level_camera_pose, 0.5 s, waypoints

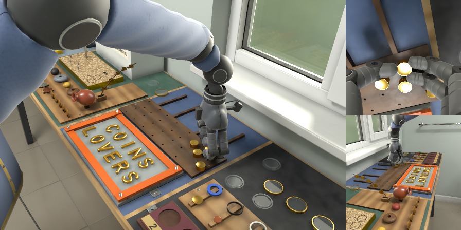R 120 619 757, 0 100 1, 25 1 -97, 16, tips 0 -21 158, 15 17 159, -15 17 160. Base. Camera 623, 1 55 84, 100 -2 0
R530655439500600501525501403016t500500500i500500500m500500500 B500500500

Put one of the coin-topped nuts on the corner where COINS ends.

R529650439500600501527501404000t500508498i500494498m500493497
